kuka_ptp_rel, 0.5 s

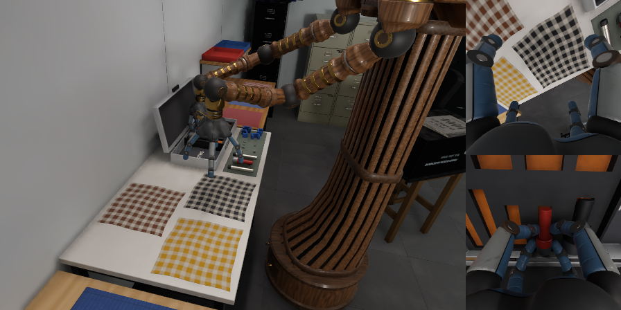R joints 40 60 -95 68 63 -75 -2, 759 -270 879, 0 0 -100, 82 58 0, 38, tips 0 -22 178, 27 3 178, 2 35 178, -31 -3 178. L joints -50 48 79 104 -49 -107 46, 644 263 1030, 0 0 -100, 0 -100 0, 195, tips 0 110 179, 110 0 179, 0 -110 179, -110 0 179. Torso joints 534. Base. Camera 577 1213 1640, -1 -85 -53, -100 -3 6

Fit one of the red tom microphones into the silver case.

R: GRIP(48.0)
R: SET_thumb({thumb_x -0.5, thumb_y -11.5, thumb_z 1.5})
R: SET_index({index_x 11.4, index_y 3.1, index_z 2.5})
R: SET_middle({middle_x 2.6, middle_y 11.7, middle_z 2.0})
R: SET_ring({ring_x -10.4, ring_y -2.7, ring_z 1.8})
